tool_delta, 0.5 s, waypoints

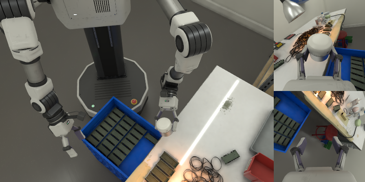R -235 834 221, 39 77 -51, -10 -51 -85, 79. L 107 891 310, -16 18 -97, -92 34 22, 61. Camera 988, -1 88 48, 100 1 0

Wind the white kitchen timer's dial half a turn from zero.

R500500500500500500500 L551602569479511522490
